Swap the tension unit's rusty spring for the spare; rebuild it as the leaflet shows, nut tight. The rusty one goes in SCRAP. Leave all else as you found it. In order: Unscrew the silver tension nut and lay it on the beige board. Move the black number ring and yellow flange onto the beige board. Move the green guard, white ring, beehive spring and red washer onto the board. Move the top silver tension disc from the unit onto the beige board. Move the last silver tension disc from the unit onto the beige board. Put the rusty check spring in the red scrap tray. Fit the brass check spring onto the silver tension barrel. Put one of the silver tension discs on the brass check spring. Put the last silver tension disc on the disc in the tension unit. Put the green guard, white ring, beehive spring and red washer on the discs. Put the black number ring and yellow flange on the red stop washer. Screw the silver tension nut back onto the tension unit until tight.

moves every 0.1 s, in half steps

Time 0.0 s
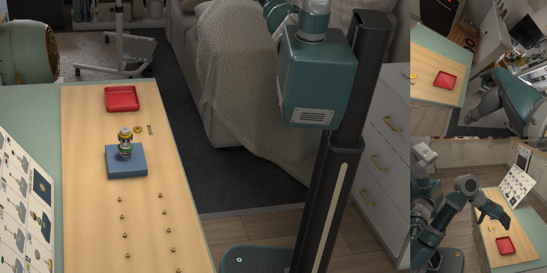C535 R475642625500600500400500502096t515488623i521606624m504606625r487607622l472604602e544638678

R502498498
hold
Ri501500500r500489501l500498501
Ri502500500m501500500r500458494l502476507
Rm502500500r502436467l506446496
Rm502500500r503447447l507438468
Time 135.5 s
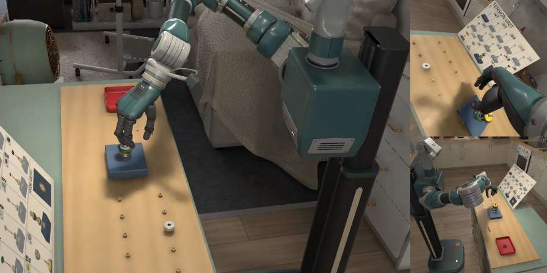C535 R472686504500600500426500432033t515523625i524571625m507571625r490540566l479539560e500619601

R553522410
R551526410e474494403
R551532410e478498399
R549538412
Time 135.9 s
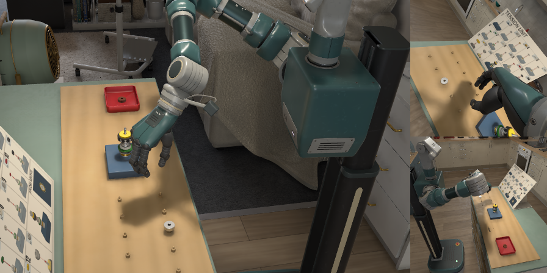C535 R483691484500600500426500433033t515523625i523571625m507571626r490540566l478539560e494618580

R547544418
R541550427
R532552445500500500500
R523548463
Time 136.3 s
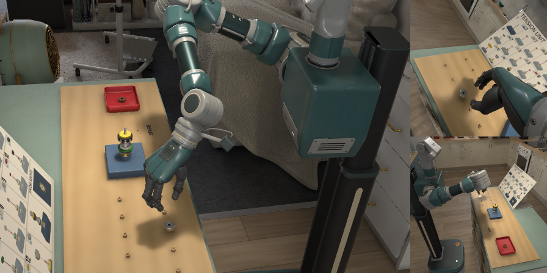C535 R491702469500600501426500432033t515523625i523571625m507571626r490540566l478539560e491623561

R515538481
R506528490
R502518498
R502508500
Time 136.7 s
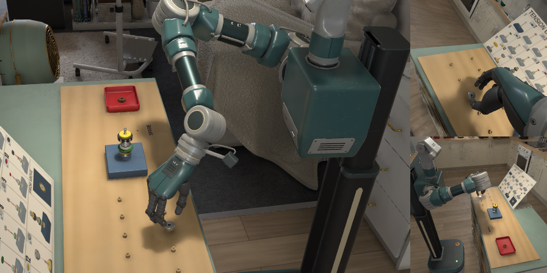C535 R493708466500600500426500433033t515523625i523571625m507571626r490540566l478539560e490627557

R502502500
hold
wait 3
R504510500
R504522500
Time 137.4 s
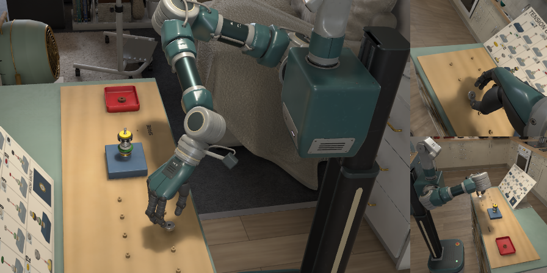C535 R493709467500600500426500433033t515523625i523571625m507571626r490540566l478539560e490628556

R504528498
R502526498t500503500i500498500m500497500
R502520498t500506500i500496500m500494500
R502512500
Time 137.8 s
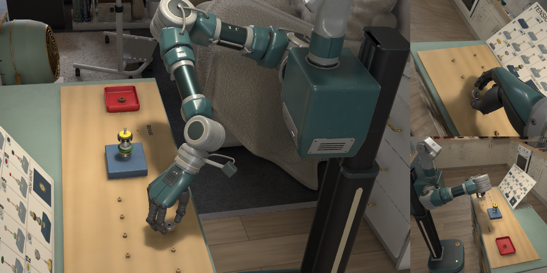C535 R493715466500600500426500432029t515525625i523569625m507568626r490540566l478539560e489631555

Rt500505500i500496500m500494500
Rt500505500i500496500m500494500
R502500498i500496500m500494500
Rt500499499i500496500m500499499
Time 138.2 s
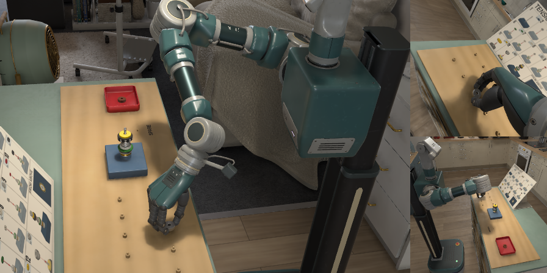C535 R493716466500600500426500432020t515529625i523564625m507563626r490540566l478539560e489632555

Rt500499499i500496500
Ri500496500
R502496500i500496500
R502480500t500504499i500499499m500497499
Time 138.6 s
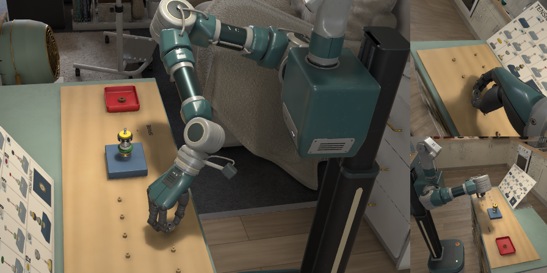C535 R493715466500600500426500432020t515528624i524561626m507564625r490540566l478539560e489632555

R502460502t500506499r500500497l500500498
R496434512i500500499l501500497e513452527
R487416526m500498500r500500497
R476412545t500498501i500501501m500499501r500500502l500500502
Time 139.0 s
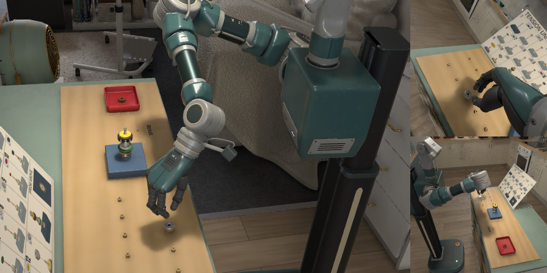C535 R491703469500600500426500433012t515533623i524560624m507561624r490540563l479539557e491623561

R468420563t500501501i500498501m500497501
R459432575m500496501
R457444582t500504500i500495500m500495500
R453458588t500504500i500495500m500494500
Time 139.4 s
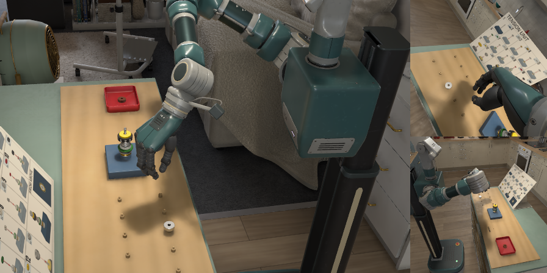C535 R483688484500600500426500433008t515534624i524558625m507557626r490540566l478539560e495616581

R450468592t500504500i500495500m500494500e526502603
R450476592t500504500i500495500e530508599
R450482592t500504501i500495500e531518591
R450490592t500504500e531528589
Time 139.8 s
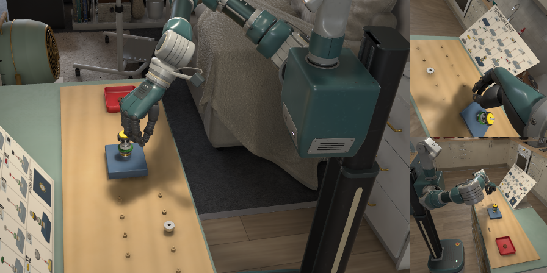C535 R472682505500600500426500432000t515538624i524552626m507551626r490540566l478539560e501618602

R451496590t500505500e531530581
R459506579t500504499i499497499m500498499l501500499e528530565
R468512563t500506498i499496499m499497498r500500498l501500498e522526549
R478516541t500503499i499498499m499498499r500500497l501500497
